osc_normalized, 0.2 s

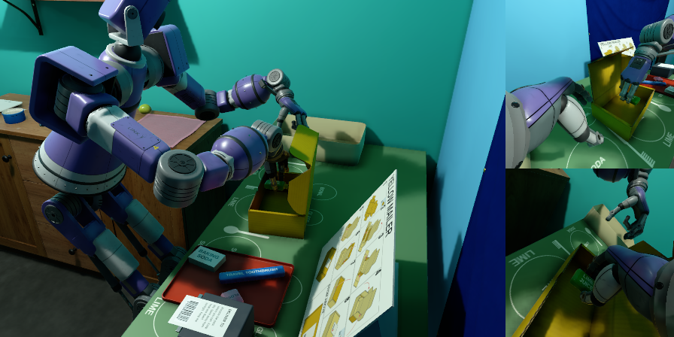R 477 77 853, 14 0 -99, -1 100 0, 32, tips 15 24 124, 24 71 125, 6 70 125, -10 43 55. L 474 275 920, -10 -52 -85, -87 46 -18, 70, tips 15 -4 124, 24 -89 126, 7 -90 125, -10 -40 66. Base. Camera 679 -955 1461, -23 85 -47, 97 25 -2

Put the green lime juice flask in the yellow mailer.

[-0.003, 0.025, -0.224, -0.002, 0.001, 0.020, 0.65, 0.000, 0.000, 0.000, 0.000, 0.000, 0.000, 0.000, 0.000, 0.000, 0.000, 0.000, 0.000, 0.000, 0.000, 0.000, 0.000, 0.000, 0.000, -0.46, 0.000, 0.000, 0.000, 0.000, 0.000, 0.000, 0.000, 0.000, 0.000, 0.000, 0.000, 0.000, 0.000, 0.000, 0.000]
